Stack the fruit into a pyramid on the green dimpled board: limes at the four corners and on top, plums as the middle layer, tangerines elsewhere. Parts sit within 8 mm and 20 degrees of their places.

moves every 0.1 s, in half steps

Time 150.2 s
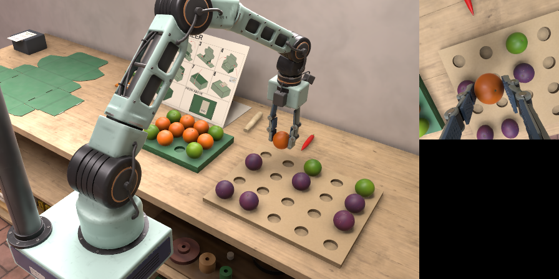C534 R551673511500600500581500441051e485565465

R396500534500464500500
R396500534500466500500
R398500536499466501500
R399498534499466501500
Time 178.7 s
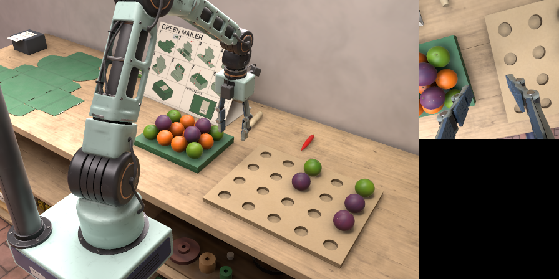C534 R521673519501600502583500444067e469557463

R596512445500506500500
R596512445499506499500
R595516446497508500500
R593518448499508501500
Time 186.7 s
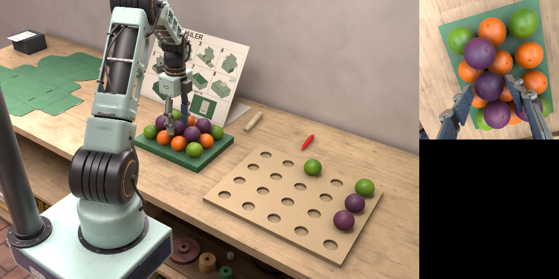C534 R475682546500600500557500582062e462565475

R517434485501502499500
R535434472500508500500
R557452454500518500500
R572474441500528500505
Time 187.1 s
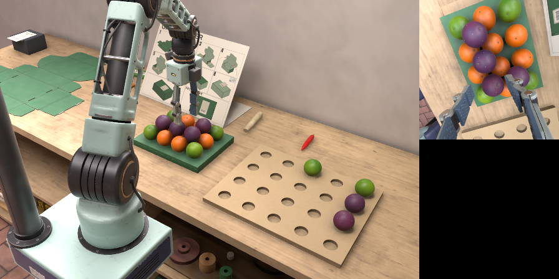C534 R485670539501600500565499576062e463558466

R575490438499534501500
R569498441499536501500
R568504446499538499500
R565504446499536499500
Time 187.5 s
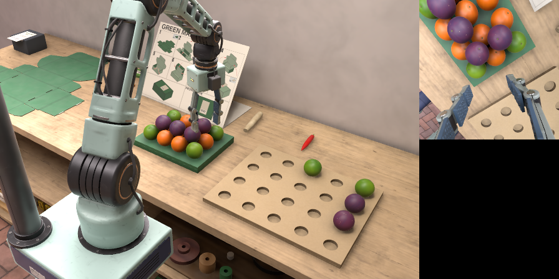C534 R500670526500600500584500555067e466554459

R568504446500536500500
R566506447500536500500
R565506446499538499500
R566504444499538499500
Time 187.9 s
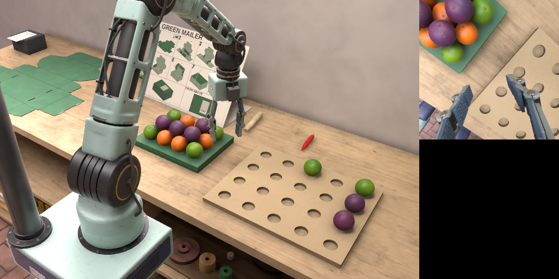C534 R515671514500600500596500529067e470553455

R566504447500536500500
R568504446500536500500
R566506444500538500500
R565504446499536499500
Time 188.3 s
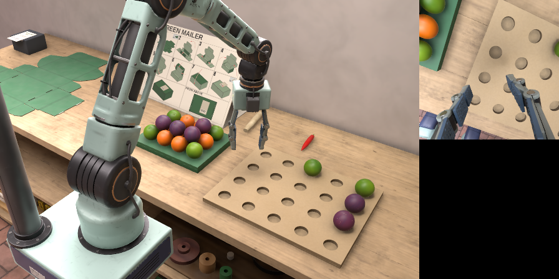C534 R530672501500600500600500501067e475553453

R565504446499536499500
R565506446500536500500
R568506446500536500500e523512502
R569504444500538500500
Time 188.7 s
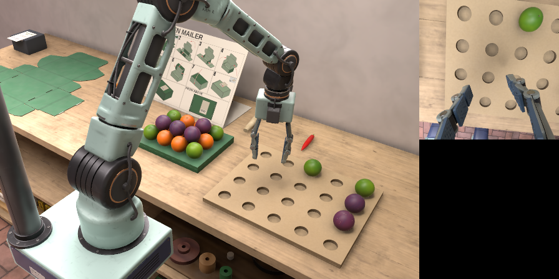C534 R544673489500600500596500473067e480555452

R568504446499538499500
R566504444499536499500
R565506446500536500500
R568506446500538500500
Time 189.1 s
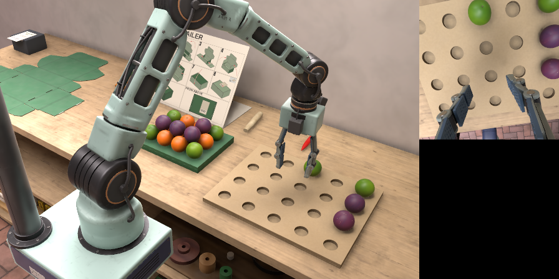C534 R559674477500600500585500447067e487558452

R566506447500536500500
R565508446500536497500
R566512444500538497500
R566516444500536500500
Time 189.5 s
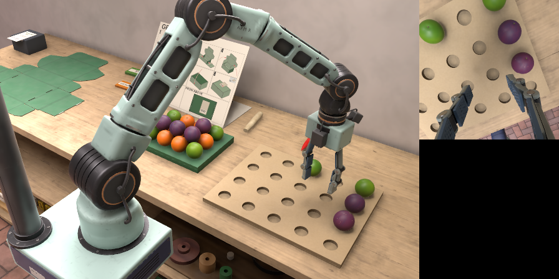C534 R574676465500600500566500425067e496563451

R569522444500534500500
R570526443499530499500
R559528452500520497500
R540524466501510499500
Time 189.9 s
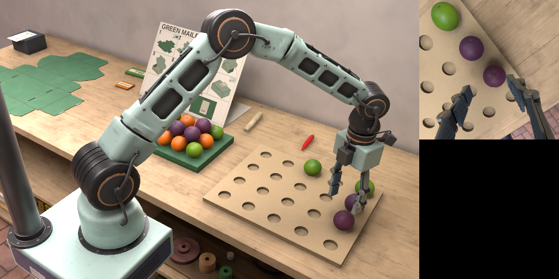C534 R587682453500600500550500414067e508572449

R521514484
hold
hold
hold
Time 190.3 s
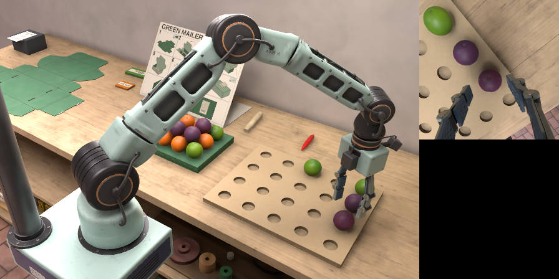C534 R589683452500600500550500413067e510574448

R499516499
R497532497499502499500
R497542497
R496544499
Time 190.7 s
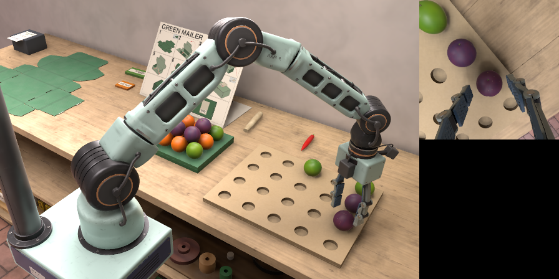C534 R589690452501600500549499413067e512576449

R499538499e510518510
R500526500500500500493
R500514500
R500506500
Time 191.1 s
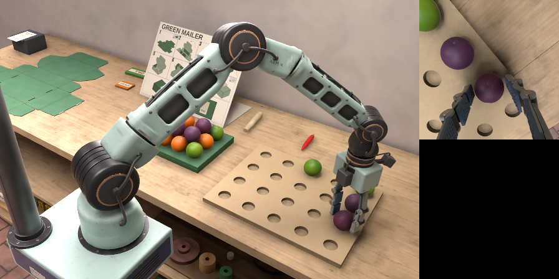C534 R588695452501600500549499413060e513579450

R500502500
hold
R500500500500500500488
hold
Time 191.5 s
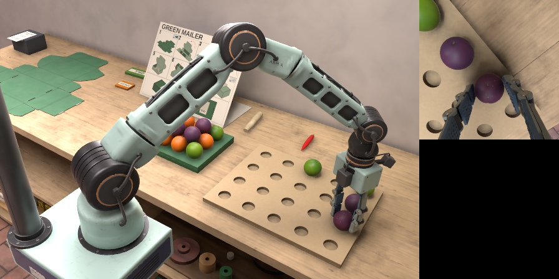C534 R588696452501600500549499413053e513579450

R500500500
hold
hold
R500498500500500500497
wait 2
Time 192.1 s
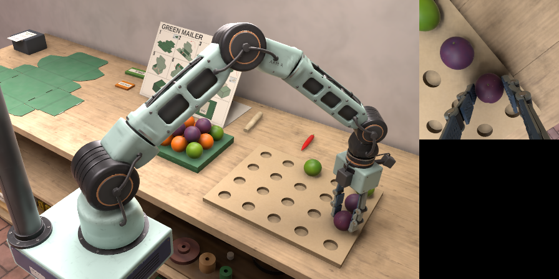C534 R588695452501600500549499413051e513579450

R500500500
R500488500
R500466500
R499438501
R497412503500496500500
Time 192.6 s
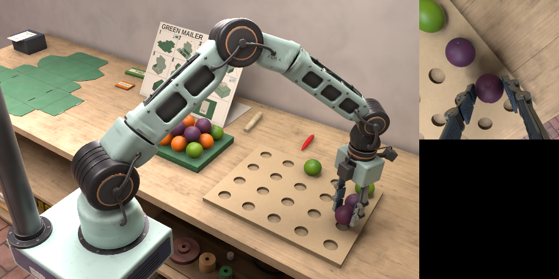C534 R588688452501600500549499413051e511576449

R490398510500492500500
R481396518500488500500
R466408534500482503500
R448426552500476503500
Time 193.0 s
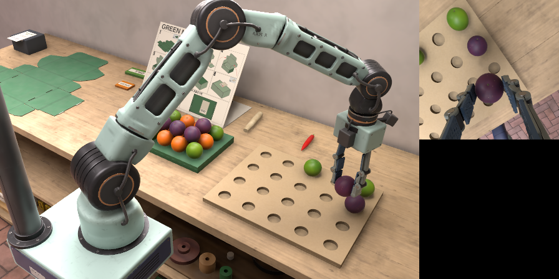C534 R584666456501600500557500418051e502565447

R437454567500476500500
R429476573500476500500
R424490577499474501500
R424498577499474501500e454482517
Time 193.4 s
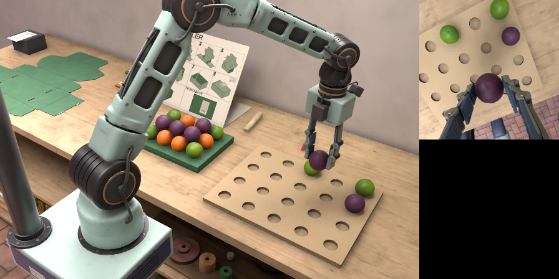C534 R569660472501600500572499430051e490558449

R423500579501474501500e454484517
R424498577501476501500e459486511
R426498576500476500500
R424498577500474500500
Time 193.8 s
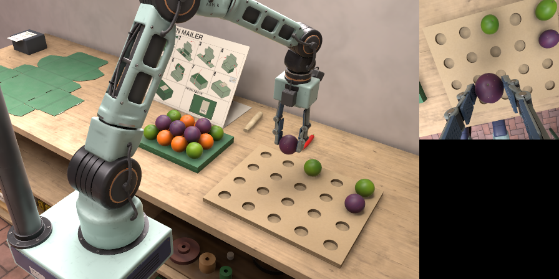C534 R552659489501600500584499446051e480555451

R422500577500474503500
R423500579500476503500
R423500579501476501500
R423498579501474501500
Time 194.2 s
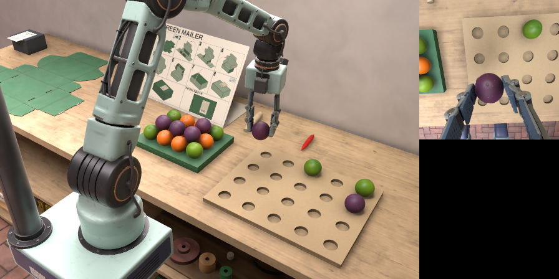C534 R535660506500600500593500463051e473554454

R424498577501474501500
R426500576500476500500
R422500577500474500500
R424498577501474501500
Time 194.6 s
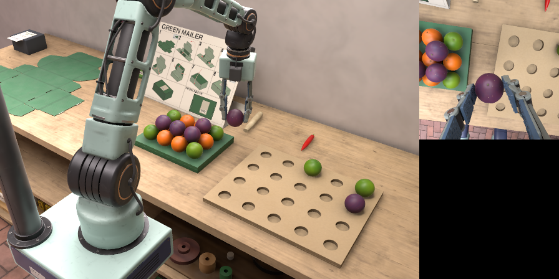C534 R518659524500600500598500482051e469555459

R424500577501476501500
R423504579501476501500
R423510579501474501500
R424518577501474501500e476528546
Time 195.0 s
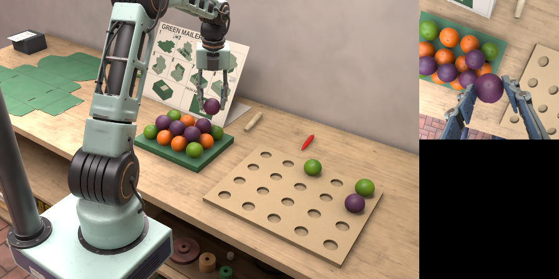C534 R501660541500600500600500501051e465559467

R430528571500478500500e476532549
R433540568500482500500
R444544557503486500500
R460538539503492500500
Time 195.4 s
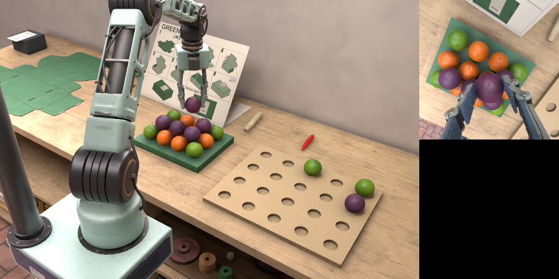C534 R486668556500600500599500516051e461567478

R475526523
hold
hold
R503498500
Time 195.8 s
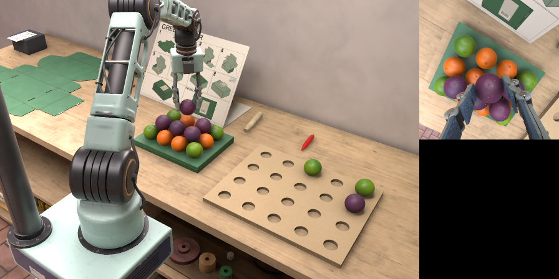C534 R483672559500600500599500517051e460570480

hold
R500500500
R501508499500498500500
R503522500
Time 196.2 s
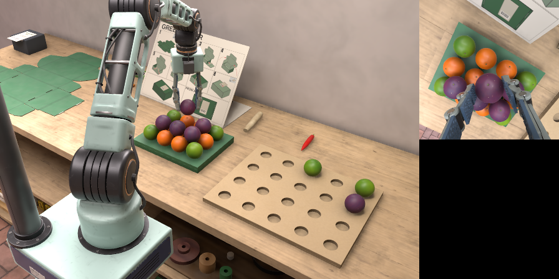C534 R483672559500600501598500517051e460570480

R503538500
R503546500499500499500
R501542501
R500532500
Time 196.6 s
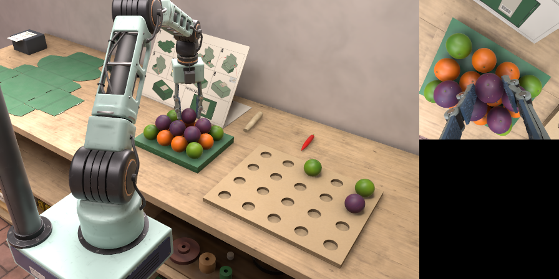C534 R484682559500600500598500518051e461574484

R500520500
R500510500
R500504500500500500511
hold
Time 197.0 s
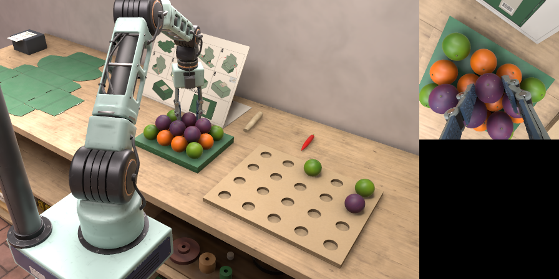C534 R484685559500600500598500518053e461575484

hold
hold
hold
hold
R500478500
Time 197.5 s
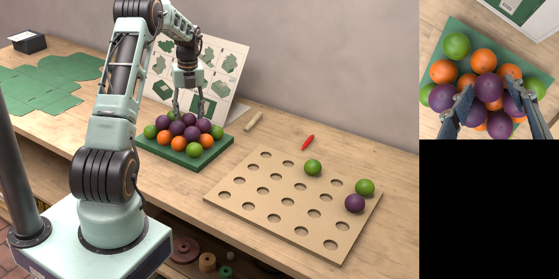C534 R484685559500600500598500518062e461575484

R501456499
R515440490
R530436476500504500500
R554450457499510501500
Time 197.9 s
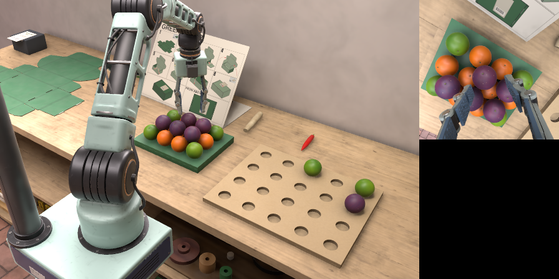C534 R487673557500600500599500517062e462569479

R572470444499514501505
R580490438500520500500
R582500437500524500500
R583504435500526500500
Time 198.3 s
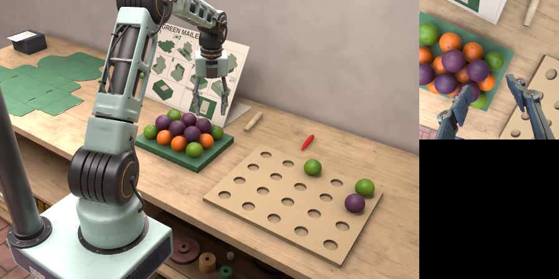C534 R504669543500600500600500502067e467563472

R583508435499526499500
R583508435499526499500
R583506435500526500500e525498485
R584506434500526500500
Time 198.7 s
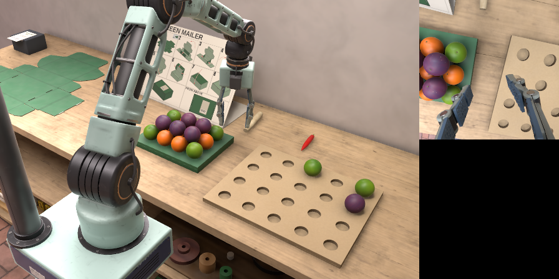C534 R523670529500600500598500482067e473562467

R582506437500526500500
R583508435499526499500
R582508437499526499500
R582508437500526500500
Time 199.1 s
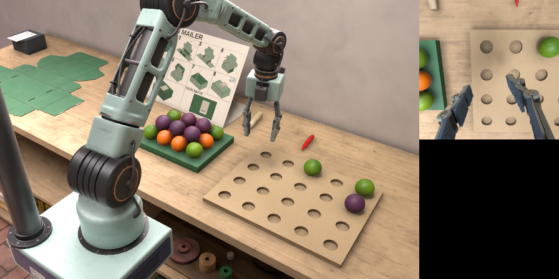C534 R541672514500600500593500463067e481562464

R583508435500524500500
R584506434499526499500
R582506437499526499500
R582508437500526500500
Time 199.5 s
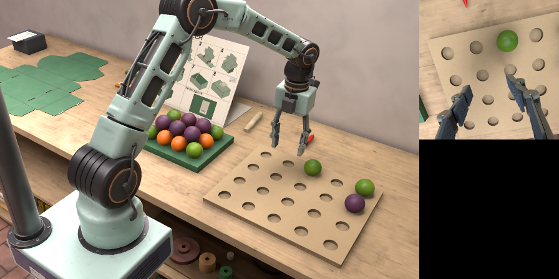C534 R559673500500600500584500445067e490566461

R582508437500524500500
R584508434501526499500
R580510435501526499500
R582514437499526499500
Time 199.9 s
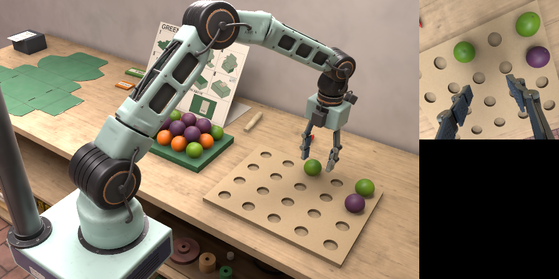C534 R578675485499600500571501430067e502572458

R580520438499524499500e551544493
R578526441501520499500
R573528443501516499500
R557526454499512499500
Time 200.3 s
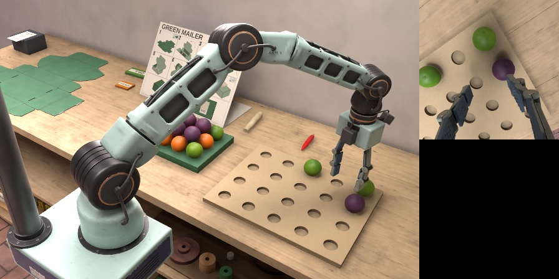C534 R595681472499600500559501419067e514583454

R537522469499506499500
R519514485
hold
hold
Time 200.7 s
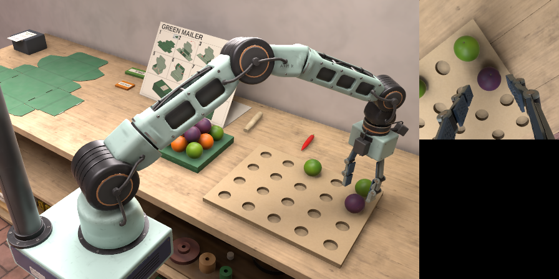C534 R600684468499600500557500418067e518587453

hold
R501514501
R501530501
R501542501
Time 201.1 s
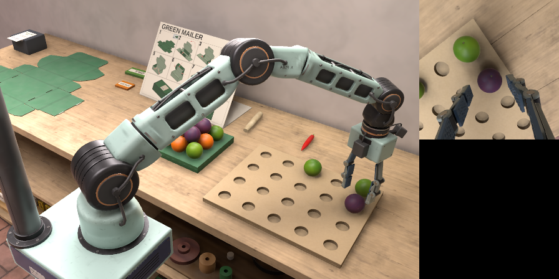C534 R600687468500600500557500418067e518588453

R500542500501502499500
R500534500
R500524500500500500493
R500514500
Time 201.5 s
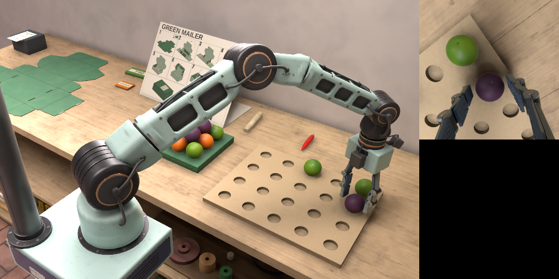C534 R600695468500600500556500417064e520591454

hold
R500500500
R500500500500500500488
R500500500
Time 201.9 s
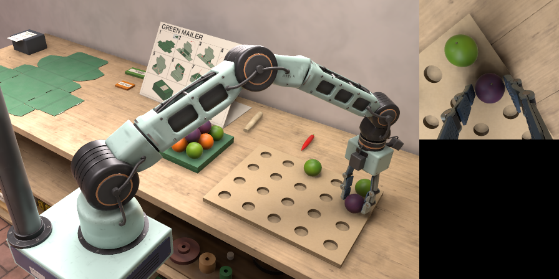C534 R600695468500600500556500417054e520592454

hold
hold
hold
hold
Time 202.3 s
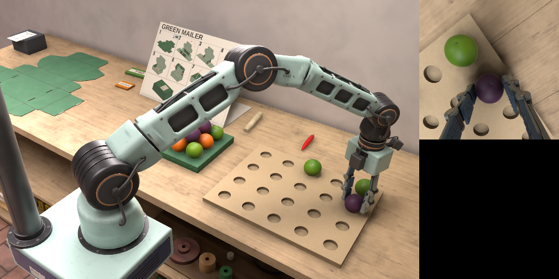C534 R600695468500600500556500417051e520592454

R500476500
R500450500
R499422501500498500500
R494406503500496500500
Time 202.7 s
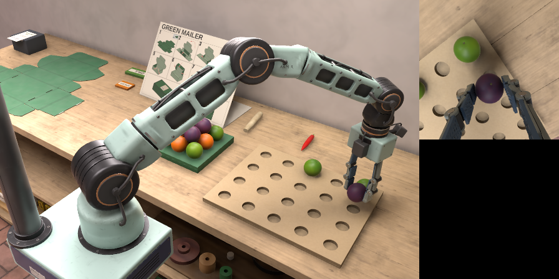C534 R600683468500600500557500418050e518587453

R483396512500492500500
R470400524500486500500
R449420540500482500500
R432440552499480501500
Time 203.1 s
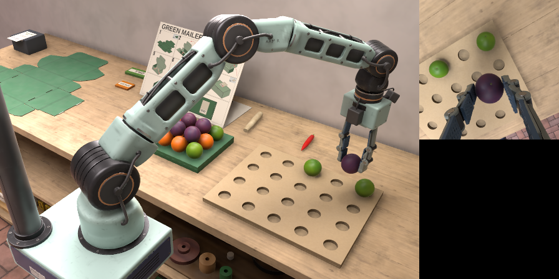C534 R591663475501600500566500425050e510576452

R418464563499478501500
R416486566499478501500e440462523
R414496568501478501500e441468522
R413498566501478501500
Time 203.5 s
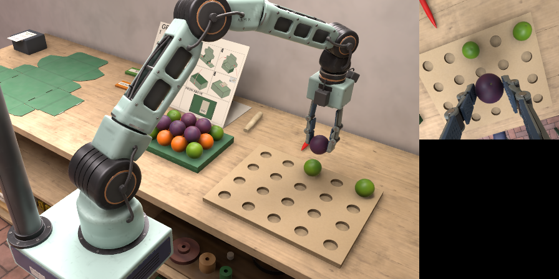C534 R573660489501600501578500437050e496566456

R414498565500478500500
R414500568499478501500
R411500568500478503500
R414500565500478500500
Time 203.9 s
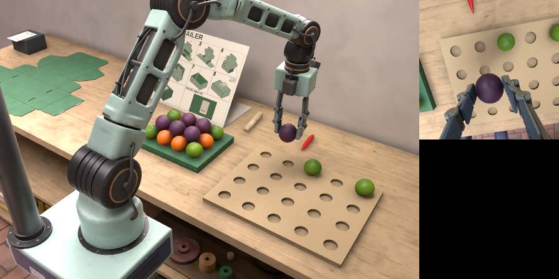C534 R553660504500600500587500451050e485561458

R413498566500478500500
R414498565500478503500
R414500568500478503500
R416498566500478500500
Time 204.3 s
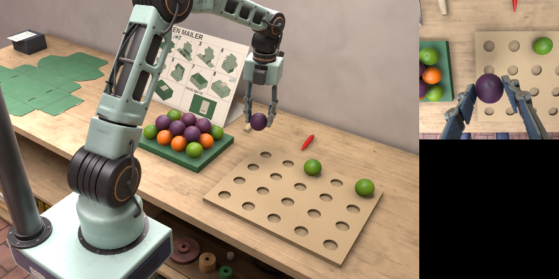C534 R534660519500600500594500467050e477559461

R411498568500478500500
R413500566501478501500
R414500568501478501500
R416500566500478500500
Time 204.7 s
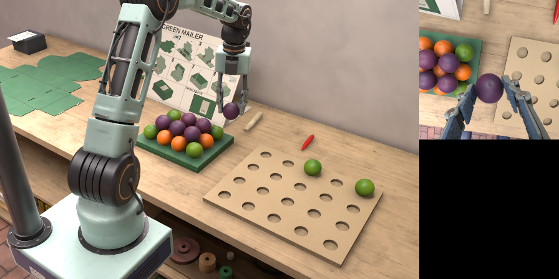C534 R515660534500600500599500483050e470559464

R414500565500478500500
R413500566501478501500
R416500566501480501500e470518532
R414506565501478501500
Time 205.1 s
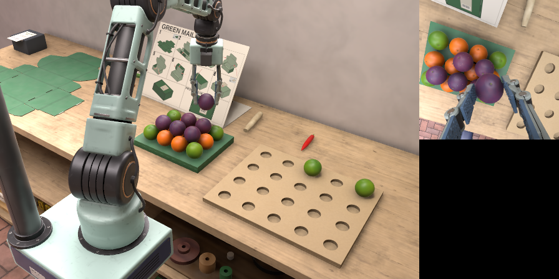C534 R496660549500600500600500500050e464562471

R413514566500478500500
R417522565500480500500
R423534562501482501500
R428544556501486501500
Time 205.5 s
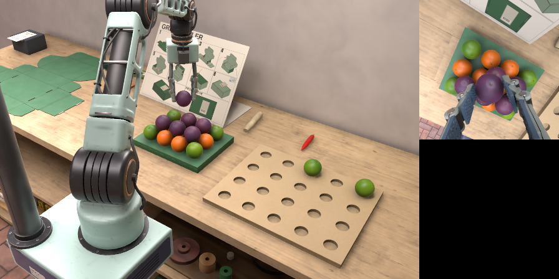C534 R478666563500600500599500515050e458569480

R445542541501492501500
R463534528501496501500
R482518513
hold
